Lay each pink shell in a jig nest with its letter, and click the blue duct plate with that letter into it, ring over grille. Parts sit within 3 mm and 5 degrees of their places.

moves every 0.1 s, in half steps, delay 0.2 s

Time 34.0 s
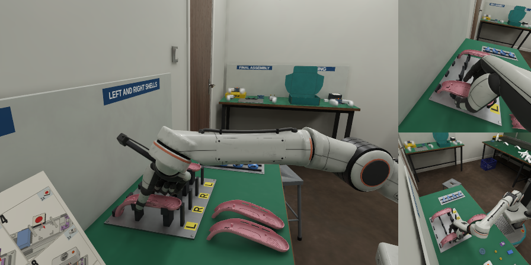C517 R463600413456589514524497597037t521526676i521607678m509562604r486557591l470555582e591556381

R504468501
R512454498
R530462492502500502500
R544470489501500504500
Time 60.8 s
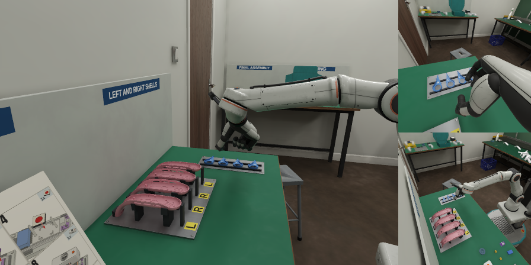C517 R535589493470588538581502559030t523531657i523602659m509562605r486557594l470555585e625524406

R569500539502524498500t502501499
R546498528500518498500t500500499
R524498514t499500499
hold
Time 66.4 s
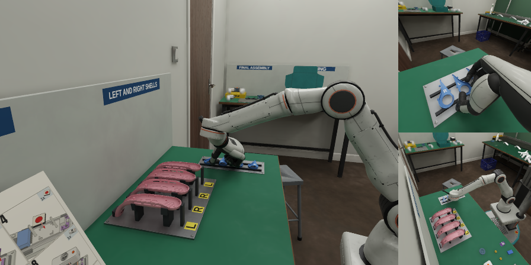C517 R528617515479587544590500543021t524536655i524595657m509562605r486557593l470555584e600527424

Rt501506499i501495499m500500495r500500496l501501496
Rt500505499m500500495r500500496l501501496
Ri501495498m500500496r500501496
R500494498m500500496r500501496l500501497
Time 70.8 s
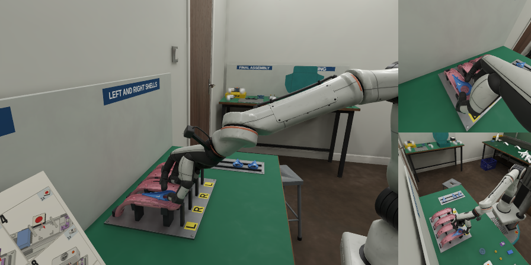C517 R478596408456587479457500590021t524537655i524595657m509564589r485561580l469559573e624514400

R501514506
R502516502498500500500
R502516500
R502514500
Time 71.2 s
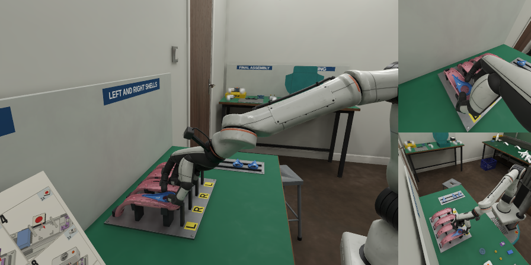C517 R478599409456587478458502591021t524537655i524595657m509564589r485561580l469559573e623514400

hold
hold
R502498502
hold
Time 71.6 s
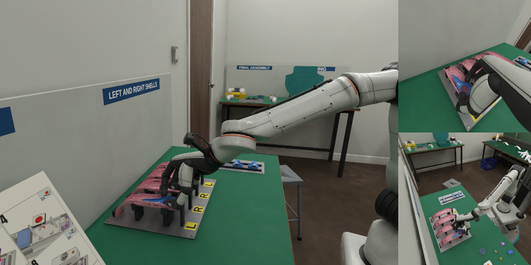C517 R478601409456587477457502590021t524537655i524595657m509564589r485561580l469559573e622514400

Rt501504499i500497499
Rt500501500i500499500
Rt500499500i500501500
Rt499498500
Rt500497500i500503500
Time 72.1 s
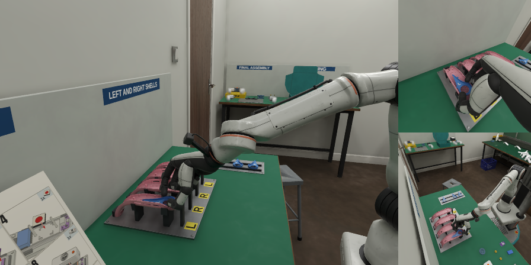C517 R478601409456587477457502590021t524537655i524595657m509564589r485561580l469559573e622514400

Rt500497500i500504500m500499506r500497504l500499502
Rm500499508r501496505l501497508
Rm500500508r500498508l500499506
Rm500500508r500499505l501499503
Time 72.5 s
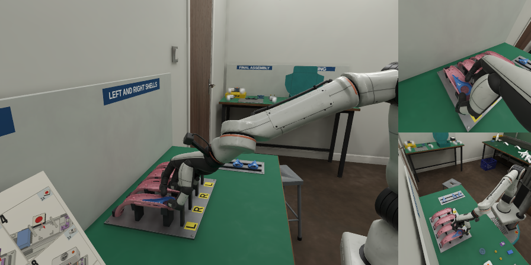C517 R478601409456587477457502590026t524533655i524599657m509563595r486558583l469557576e622514400

Ri499500500m500499507r500500503l501500502
Rt499501500m500499506r500500503l501500502
Rr500500503l500500502
Rr500500503l500500502
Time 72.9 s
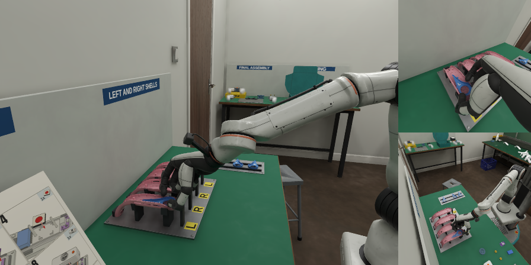C517 R478601409456587477457502590026t524533655i523600657m509562604r486557589l469557581e622514400

R504494501t500499500r500500503l500500502
R504474503r500500503l501500502
R507456507500504500500
R525456532500514500500l501499501
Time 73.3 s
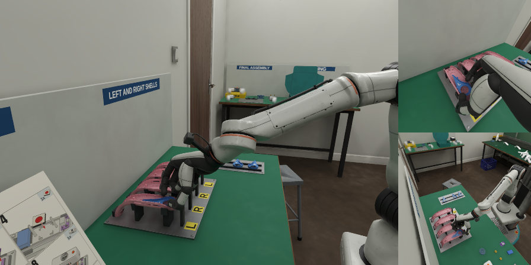C517 R478599409456587477458502591026t523533655i523600657m509562605r486557593l469556583e623514400

R545472560500524500500
R556486580500532500500l500499501
R558496584500536500500
R560500584500538500500
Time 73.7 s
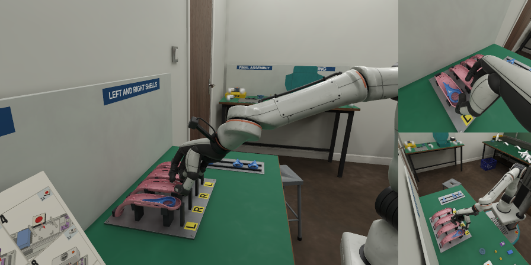C517 R486593421453587485473502596027t523533655i523600657m509562605r486557594l470555584e630513401

R560500584502538498500
R561500587502538498500
R559500586500538498500
R559502586500538498500
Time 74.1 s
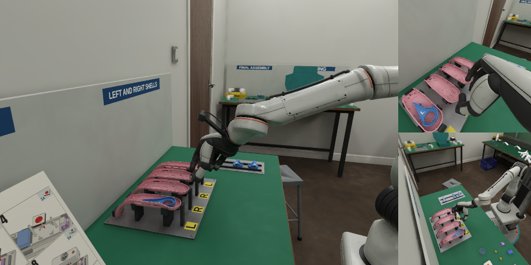C517 R498593439450587498500502600027t523533655i523600657m509562605r486557594l470555585e634512401

R559500586502538498500
R559500586502538498500
R559500588500538498500
R557500586500538498500
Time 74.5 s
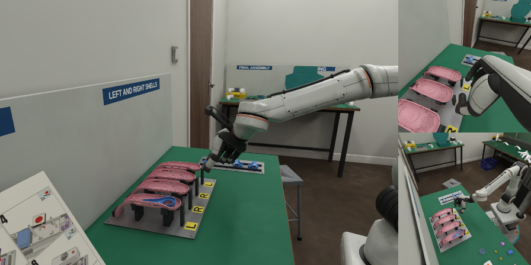C517 R511593459452587512527502596027t523533655i523600657m509562605r486557594l470555585e636512402

R557500586502538498500
R557500586502538498500
R557502588502540498500
R557506588502540498500
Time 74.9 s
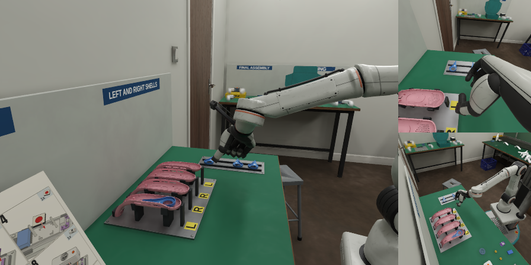C517 R523593478457587524552502585027t523533655i523600657m509562605r486557594l470555585e634512404

R554512583500538498500
R550526579500538498500
R547542574502538498500
R544558568503538496500
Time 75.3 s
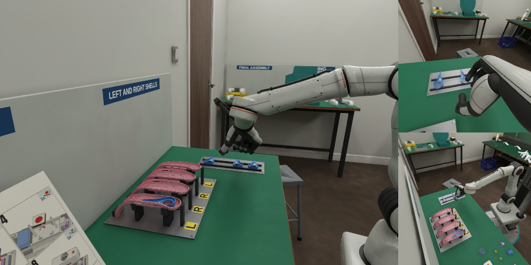C517 R535595496466587534574502568027t523533655i523600657m509562605r486557594l470555585e627514408

R537564559502536498500
R529558547502528498500
R521540532502520498500
R512518516
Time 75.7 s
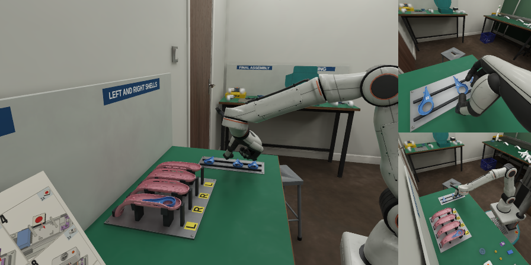C517 R543608509476587542588501547027t523533655i523600657m509562605r486557594l470555585e616517416

R505504505500504500500
hold
hold
hold
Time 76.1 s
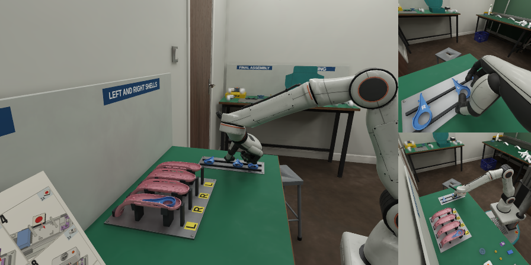C517 R545611511479587544590500543027t523533655i523600657m509562605r486557594l470555585e614519418

hold
R500498498
R501498496
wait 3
R498512500
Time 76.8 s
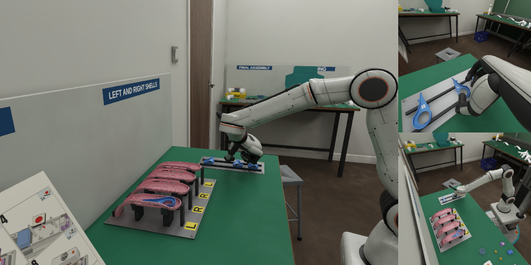C517 R545611511479587544590500543027t523533655i523600657m509562605r486557594l470555585e614519418

R494522501
R496526501
R500522500
R502514498500498500500
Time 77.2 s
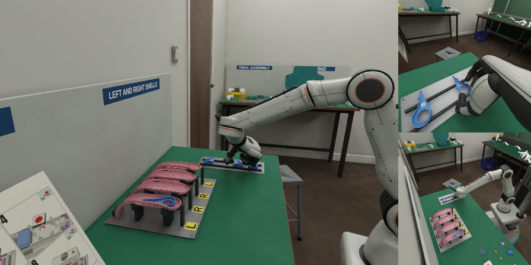C517 R544615511479587544590500543027t523533655i523600657m509562605r486557594l470555585e612520419

hold
hold
hold
hold
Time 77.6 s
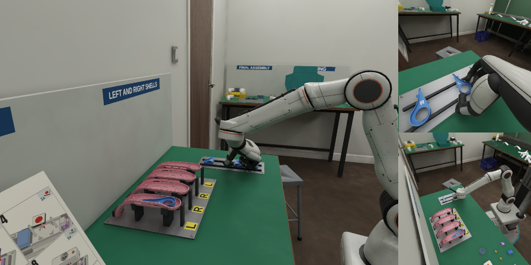C517 R544617511479587544590500544027t523533655i523600657m509562605r486557594l470555585e612520419

R502498500t501507500i501494500
hold
Ri501494500
Rt500499499i500498499
Rt500501498i501496498m500500498r500500498l501501498
Rt500504498i501495498m500499495r500500496l501501496
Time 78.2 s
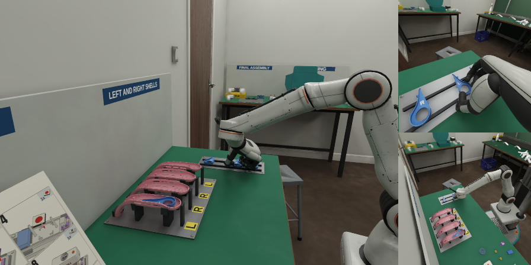C517 R544617511479587544590500544020t524537656i524595657m509562605r486557594l470555585e612520419

Rr500500496
Rt500506499m500500495r500500496l501501496
Ri500495498m500500495r500500496l501501496
Rm500500496r500500496
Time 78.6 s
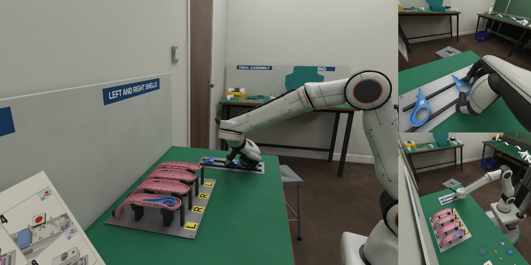C517 R544617511479587544590500544020t524536655i524595657m509561600r486557589l470556580e612520419

Rm500500496r500501496l500501497
R500486498m500500496r500501496l500501497
R499462496500496500500m500500496r500501496l500501497
R491446491500486500500m500501496r499501496l500501497
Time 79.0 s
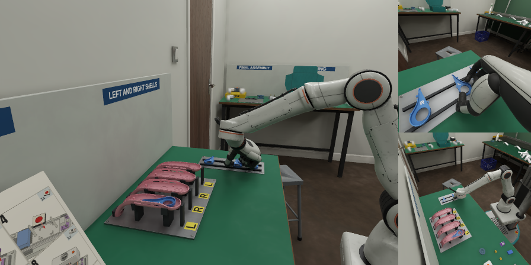C517 R544617511479588544590500544020t524536655i524595657m509561595r486558585l470558576e612520419

R484444485500474500500
R479446480500466500500m500502498r499502498
R477448478500464500500
R473452478502464500500
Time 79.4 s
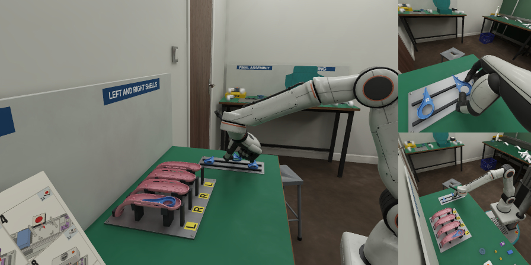C517 R541606509473588540583500556021t524536655i524595657m509562590r486559580l469559573e620516414

R471458477502464500500
R468464475500464502500
R466472472500464502500
R464480470500464500500
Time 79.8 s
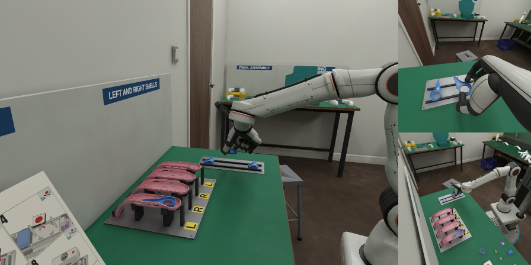C517 R534597503464588532565499576021t524536655i524595657m509564589r486560580l469559573e628513409

R461488467500464500500
R457494467500464502500
R455496467500464502500
R455498465500464502500
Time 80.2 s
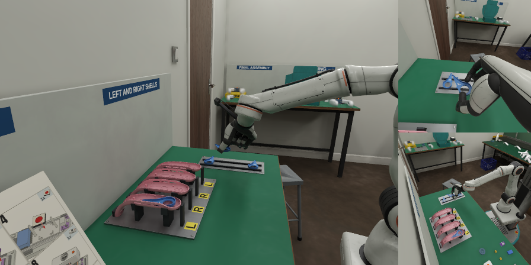C517 R525593496457588521543499590021t524536655i524595657m509564589r486560580l469559573e632512407

R455498465500464502500
R455498467500464502500
R453498466500462502500
R453498466500462502500
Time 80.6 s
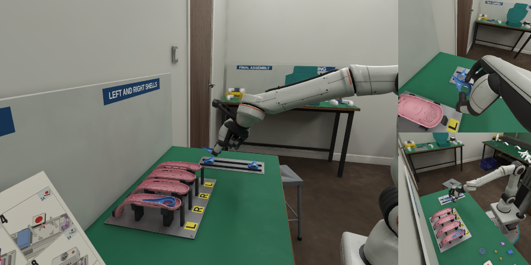C517 R514593488453588509517499599021t524536655i524595657m509564589r486560580l469559573e634512406

R453498466498464502500
R453498466498464502500
R453498466500464502500
R456500469500464502500
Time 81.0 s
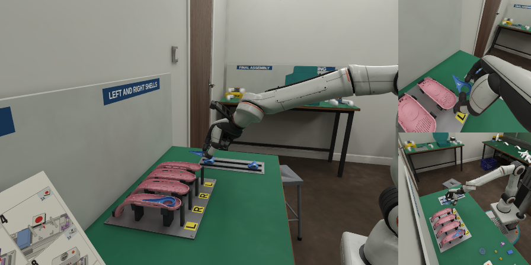C517 R503593480452588495489500599021t524536655i524595657m509564589r486560580l469559573e632513407

R460506471498466500500
R471512481498472502500
R487518492500480502500
R498514500500488502500
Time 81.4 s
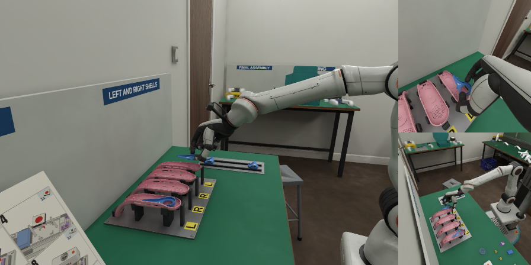C517 R494594472456588483464500593021t524536655i524595657m509564589r486560580l469559573e628513409

hold
hold
hold
hold
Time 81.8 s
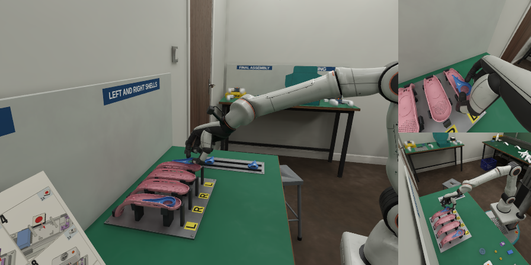C517 R493596472456588480457500590021t524536655i524595657m509564589r486560580l469559573e627514410

R500504500497500504500
R500508500495502505500
R500514502
R502514500
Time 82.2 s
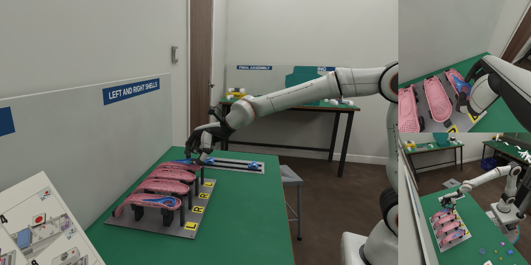C517 R493597472455586478458501591021t524536655i524595657m509564589r486560580l469559573e627514410

R502516500
R502512500
R502508500
hold
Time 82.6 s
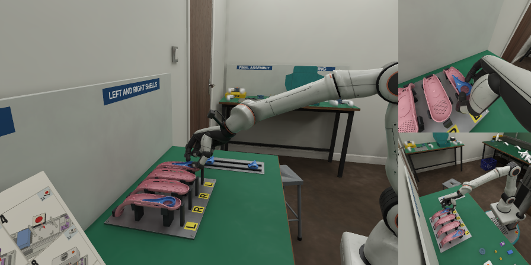C517 R492601472454586478458501591021t524536655i524595657m509564589r486560580l469559573e626514411

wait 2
Rt500503499i500498499
Rt500499500i500499500
Ri500501500
Rt500498500i500502500
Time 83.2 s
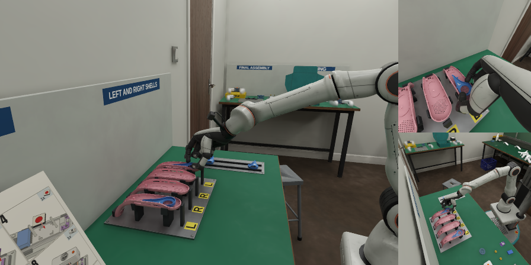C517 R492601472454586478458501591022t524536655i524595657m509564589r486560580l469559573e626514411

Rt500497500i500503500
Ri500504500m500499507r500500504l500499502
Rt500499500m500497510r500498505l501497508
Rm500498511r500498510l500498505
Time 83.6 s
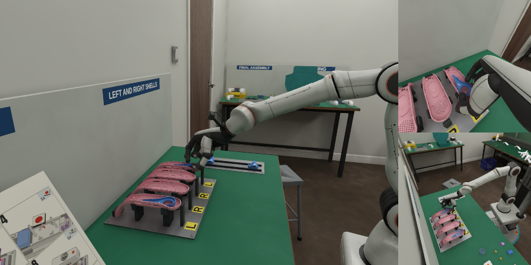C517 R492601472454586478458501591026t524533655i524598657m509563591r486560581l469559573e626514411

Rm500500508
Rm500501505r500499506l500500502
Rm500501503r500500503
Rr500500503l501500502
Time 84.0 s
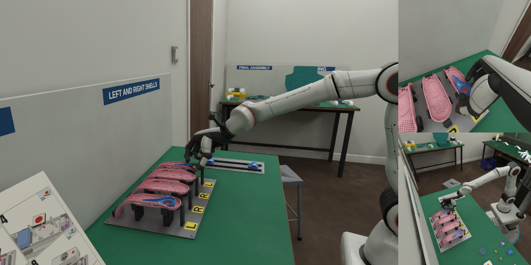C517 R492601472454586478458501591026t524533655i524600657m509561604r486557591l469557579e626514411

Rm500500501l501500502
Rl501500502
Rl500500502
R502486500i499501500l500500502
R502466500
R509456518500498500500l501499501
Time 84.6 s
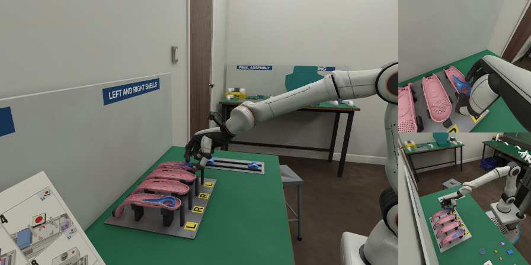C517 R492601472454586478458501591026t524533655i524600657m509562605r486557594l469556583e626514411

R521462546500494500500
R531476572500492500500
R537490585500490498500
R539500589500488498500
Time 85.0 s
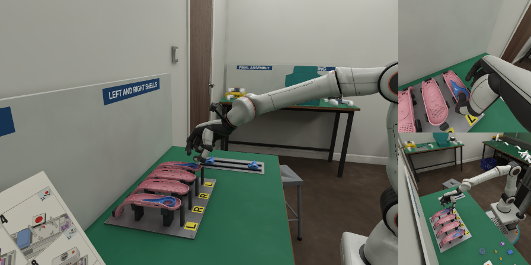C517 R495593478455586477456501590026t524533655i523600657m509562605r486557594l470555584e627514412

R539508589502488500500
R539522589502488500500
R536538583502488500500
R531552574502490500500
